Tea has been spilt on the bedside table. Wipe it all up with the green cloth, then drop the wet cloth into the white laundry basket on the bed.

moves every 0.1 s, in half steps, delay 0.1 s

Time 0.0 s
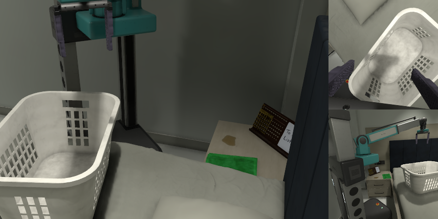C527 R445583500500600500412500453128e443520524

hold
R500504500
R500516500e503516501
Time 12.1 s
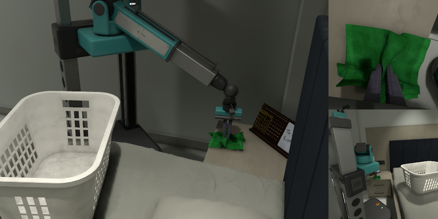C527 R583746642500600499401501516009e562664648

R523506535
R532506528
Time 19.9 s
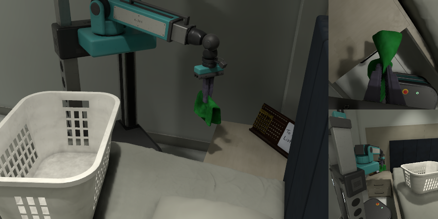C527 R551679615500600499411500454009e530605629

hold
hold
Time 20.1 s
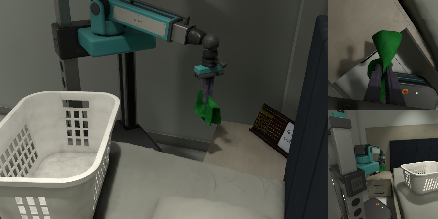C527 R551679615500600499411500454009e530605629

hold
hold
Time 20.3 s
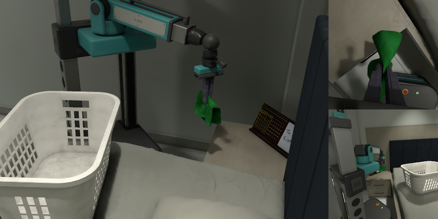C527 R551679615500600499411500454009e530605629

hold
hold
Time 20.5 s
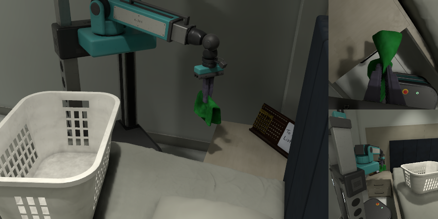C527 R551679615500600499411500454009e530605629

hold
R484482484501494502500
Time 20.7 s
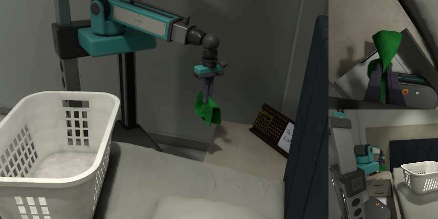C527 R551679615500600499411500454009e530605629

R469464467501490502500
R459448445502486499500
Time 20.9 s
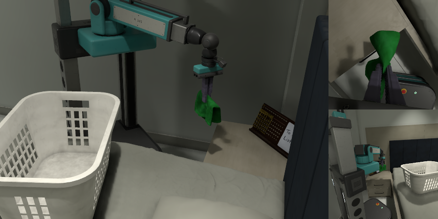C527 R549677613500600500412500452009e529604628

R455442431500484500500
R451436427500484500500
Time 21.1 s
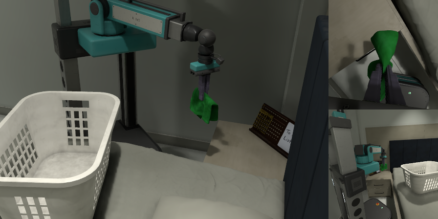C527 R544671607501600500415501448009e525600624

R446436427498484501500
R439436431498484501500
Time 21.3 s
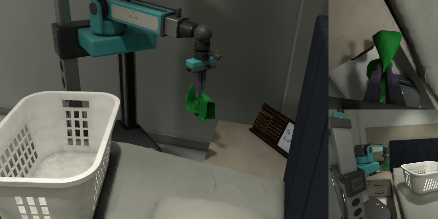C527 R539664599501600501418501443009e521594617

R437438435499484503500
R433438437501484502500
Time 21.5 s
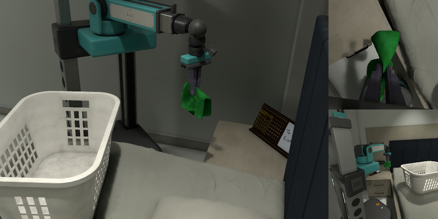C527 R532657592501600500421501439009e516589611

R431438441500484500500
R427438445498484501500
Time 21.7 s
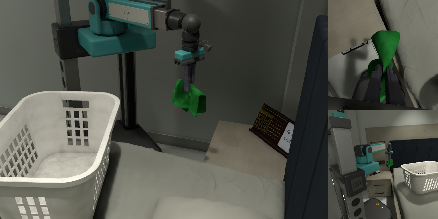C527 R525651585501600501424501434009e510583605

R424438449498484501500
R422438453499484503500
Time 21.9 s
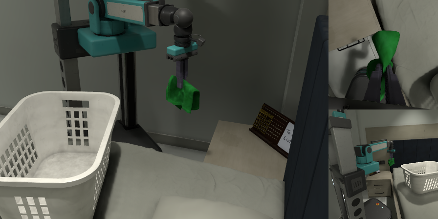C527 R518644580501600500428501430009e504578601

R419440457499484503500
R417440460498482501500
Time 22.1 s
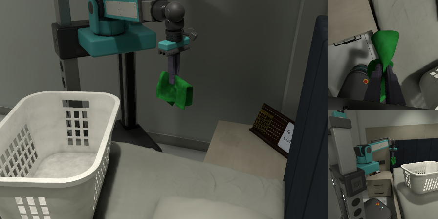C527 R509637575500600500432500427009e497572596

R414442464500482500500
R411444466501484502500
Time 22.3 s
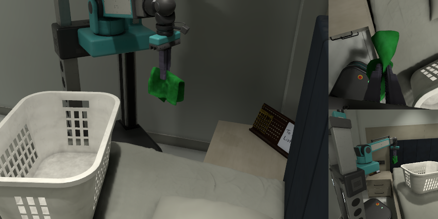C527 R500631571501600500437500422009e490567593

R408450465501484502500
R406456462499484503500
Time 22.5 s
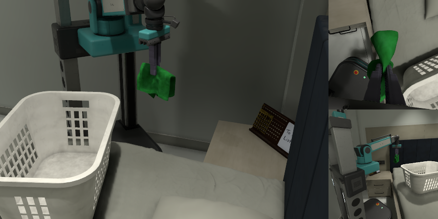C527 R491625567501600500441501419009e482562590

R408462456498484501500
R410470448498484501500
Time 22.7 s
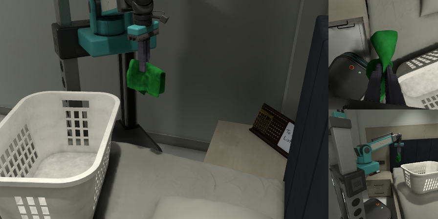C527 R481621563500600500446500416009e474558587

R412476440501484502500
R412484436501484502500
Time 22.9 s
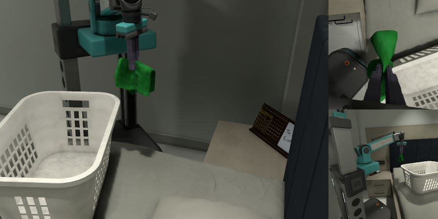C527 R471618558501600500450500413009e466555582

R412490436498484501500
R412494436498484501500
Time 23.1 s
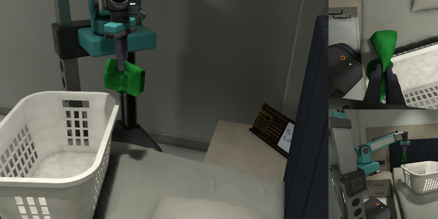C527 R462616551501600501455501411009e458553575

R411498434499486503500
R411500434
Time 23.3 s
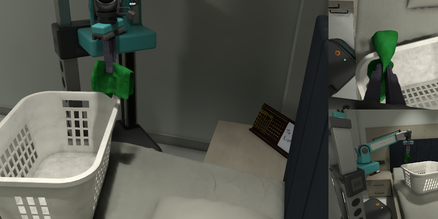C527 R452616544501600501460501408009e450553569

R409500435
R410498437
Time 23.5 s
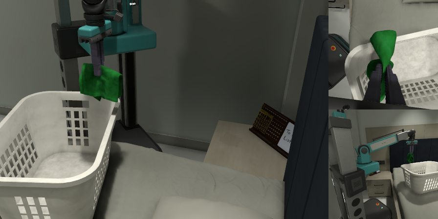C527 R443616537500600501462501408009e443552562

R412500436
R412506436
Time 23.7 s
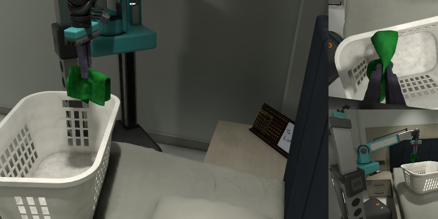C527 R433616530500600501462501408009e435552556

R412516436
R419534441
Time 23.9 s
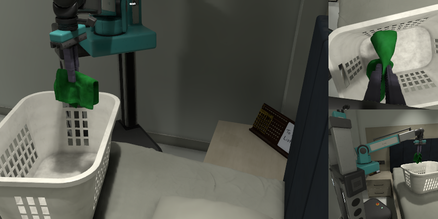C527 R424617523500600501462501408009e427552549

R429554446
R446578459498498501500
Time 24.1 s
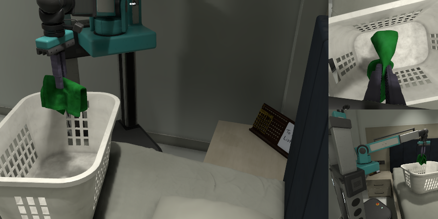C527 R415621517500600501462501408009e419555542

R462594474
R480604486
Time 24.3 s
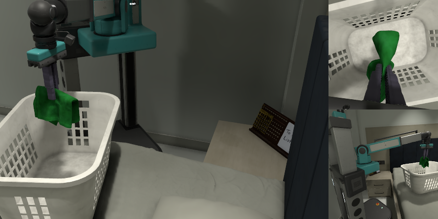C527 R410630513500600501462501408009e414561538

R492608493
R497610499
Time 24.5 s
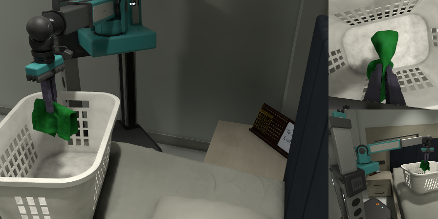C527 R408641512500600500462500408009e412571536

R500608500
R500596500
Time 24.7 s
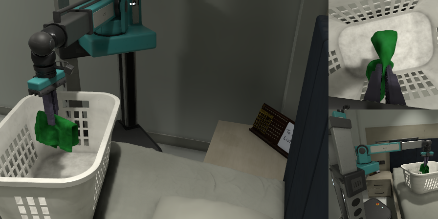C527 R408653512500600500462500408009e411581536

R500580500
R500560500
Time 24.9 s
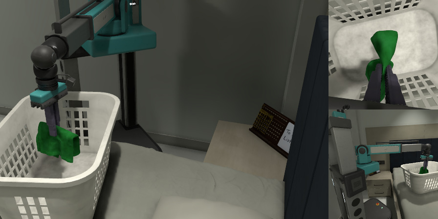C527 R408663512500600500462500408009e411591536

R500542500
R500522500
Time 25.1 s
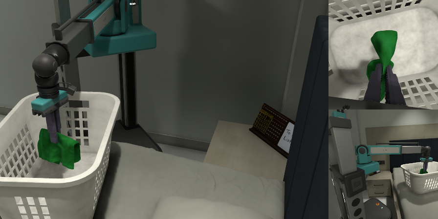C527 R408669512500600500462500408009e411597537

hold
hold
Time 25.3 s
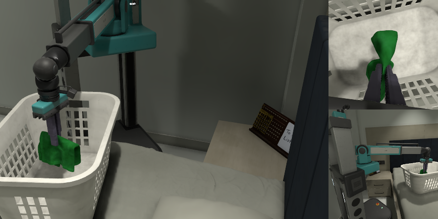C527 R408671512500600500462500408009e411599537

hold
hold
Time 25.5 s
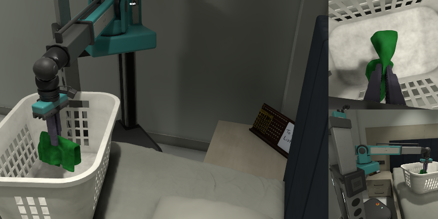C527 R408671512500600500462500408009e411599537

hold
R500498500500500500540
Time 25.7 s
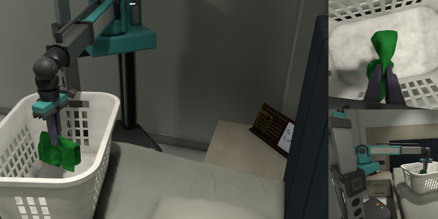C527 R408671512500600500462500408009e411599537

R500500500500500500540
R500500500500500500540
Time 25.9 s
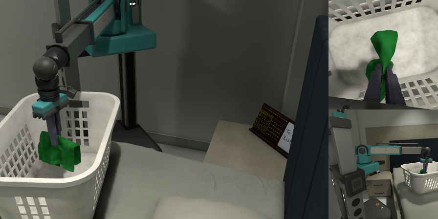C527 R408671512500600500461500408009e411599537

R500500500500498500540
R500498500500498500540
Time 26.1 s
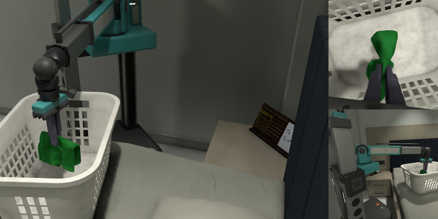C527 R408671512500600500461500408016e411599537

R500500500500500500540
R500500500500500500532
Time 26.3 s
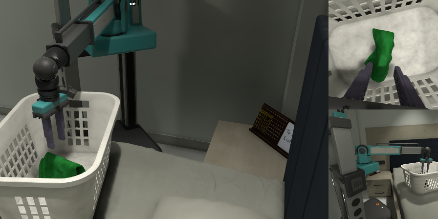C527 R408671512500600500462500408050e411599537

hold
hold
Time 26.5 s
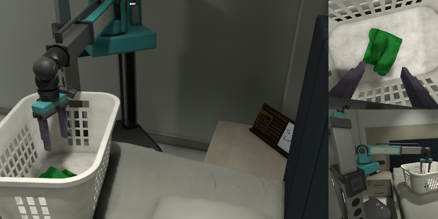C527 R408671512500600500462500408080e411599537

hold
R500492500
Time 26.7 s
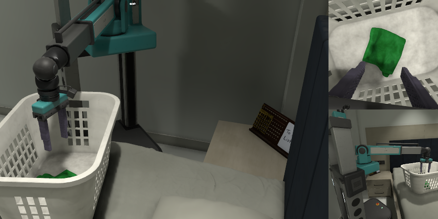C527 R408671512500600500462500408080e411599537

R500474500
R500452500
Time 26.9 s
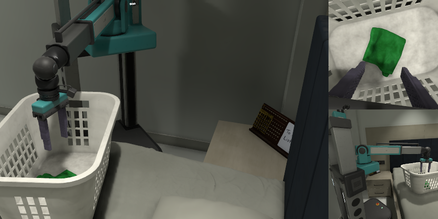C527 R408670512500600500462500408080e411598537

R502430499
R502416499
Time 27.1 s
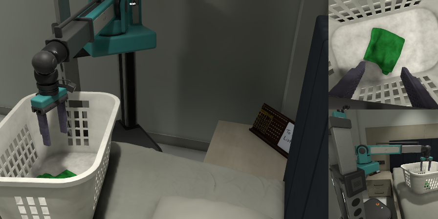C527 R408661512500600500462500408080e411591537

R500412500
R500412500
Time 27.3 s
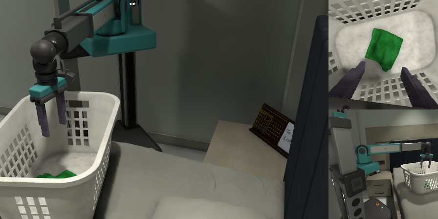C527 R408654512500600500462500408080e412587537

R500412500
R500420500
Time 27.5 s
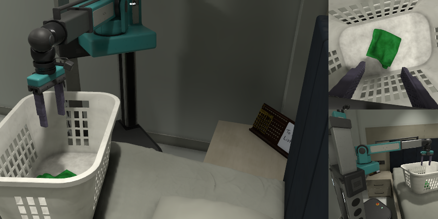C527 R408645512500600500462500408080e411579537

R500438500
R500460500
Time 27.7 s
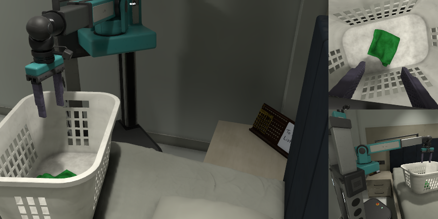C527 R408637512500600500462500408080e411571537

R500482500
hold
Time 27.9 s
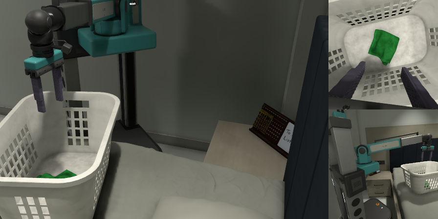C527 R408633512500600500462500408080e411567537

hold
hold
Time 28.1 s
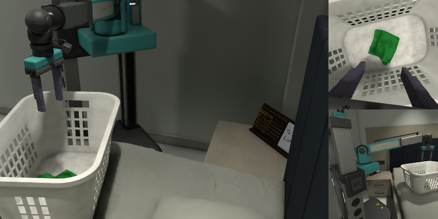C527 R408633512500600500462500408080e411566537

hold
hold
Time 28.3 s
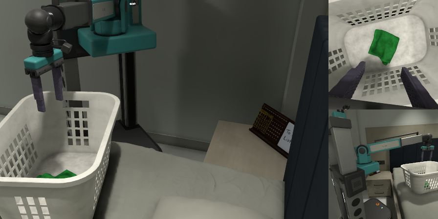C527 R408633512500600500462500408080e411567536

hold
hold
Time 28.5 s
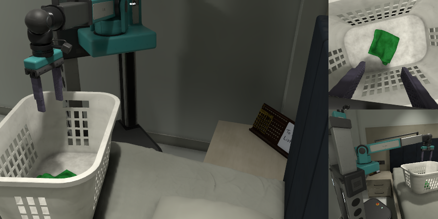C527 R408633512500600500462500408080e411567536

hold
hold
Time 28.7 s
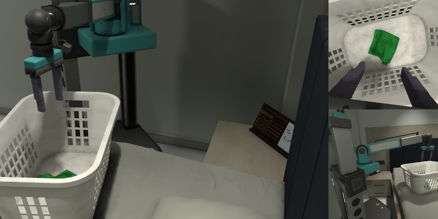C527 R408633512500600500462500408080e411567536

hold
hold
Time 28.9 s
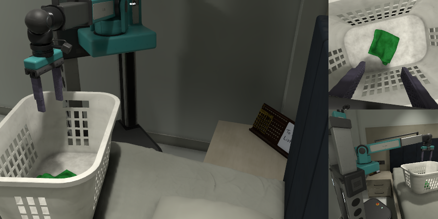C527 R408633512500600500462500408080e411567536

hold
hold
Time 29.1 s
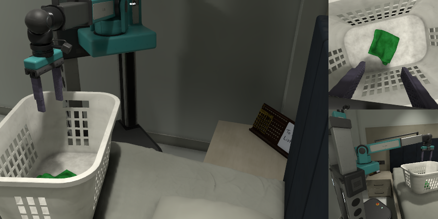C527 R408633512500600500462500408080e411567536

hold
hold
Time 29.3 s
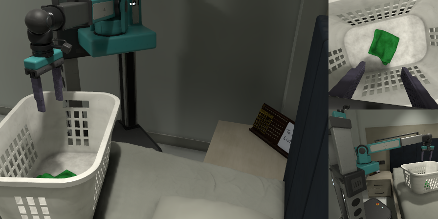C527 R408633512500600500462500408080e411567536

done
